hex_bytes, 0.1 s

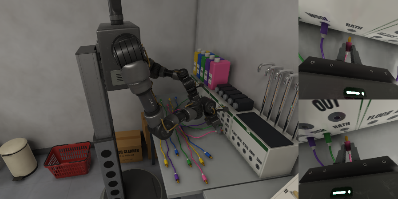R 376 691 879, 42 91 6, 14 0 -99, 16. L 335 690 1184, 42 91 6, 14 0 -99, 16. Base. Camera 745, -3 46 89, 100 6 0

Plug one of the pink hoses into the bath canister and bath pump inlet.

81E7FD80F800800800FF3825801813800800800FF5800800800
